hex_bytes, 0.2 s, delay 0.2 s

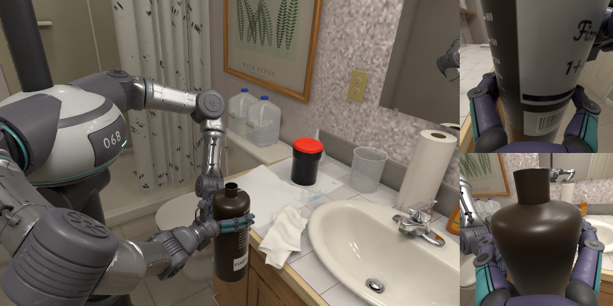R 6 397 510, 66 0 75, 75 0 -66, 83, tips 0 -53 94, 8 52 95, -8 52 96. L 5 455 513, 32 1 -95, -95 2 -32, 70, tips 0 41 96, 8 -40 97, -8 -40 97. Camera 654, 0 46 89, 100 -1 0

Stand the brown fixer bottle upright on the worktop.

7FA8087BD8008008000008007F37F680080E7F280081B7F280080080080080080056F800800800800800800800800800
